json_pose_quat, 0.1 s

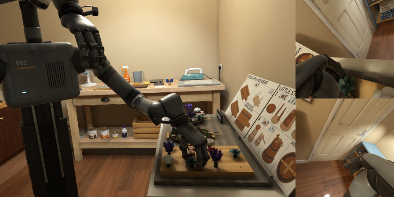R 501 65 429, 0 0 -100, 100 0 0, 96, tips 17 -13 122, 29 106 123, 6 107 125, -18 107 121. L 579 364 56, -1 1 -100, -99 -13 1, 31, tips 16 -23 123, 26 -72 125, 6 -70 124, -13 -40 66. Base. Camera 1076 -143 449, -81 54 -21, 57 82 -7
{"right": {"position": [0.501, 0.065, 0.429], "rotation": [0.000, -0.707, -0.707, 0.000], "gripper": 0.096, "thumb": [0.017, -0.013, 0.122], "index": [0.029, 0.106, 0.123], "middle": [0.006, 0.107, 0.125], "ring": [-0.018, 0.107, 0.121]}, "left": {"position": [0.579, 0.364, 0.056], "rotation": [0.002, -0.753, 0.658, 0.006], "gripper": 0.031, "thumb": [0.016, -0.023, 0.123], "index": [0.026, -0.072, 0.125], "middle": [0.006, -0.070, 0.124], "ring": [-0.013, -0.040, 0.066]}, "base": [0.000, 0.000, 0.000]}

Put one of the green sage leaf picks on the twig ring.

{"left": {"position": [0.579, 0.364, 0.055], "rotation": [0.001, -0.753, 0.658, 0.008], "gripper": 0.001, "thumb": [0.019, -0.045, 0.117], "index": [0.025, -0.060, 0.122], "middle": [0.006, -0.062, 0.120], "ring": [-0.013, -0.040, 0.063]}}
